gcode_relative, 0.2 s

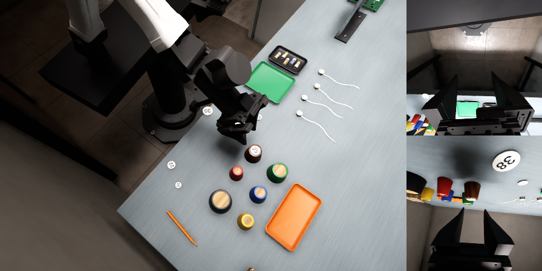R 564 -307 80, 79 -4 -61, 4 100 0, 44. L 265 -10 107, 3 -2 -100, 2 100 -2, 75. Camera 605 -557 611, -23 33 -92, 86 52 -3

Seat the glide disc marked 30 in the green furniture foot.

T1 G91 G1 X-31.9 Y9.7 Z0.3 A-0.1 B1.6 C0.2 S43.8
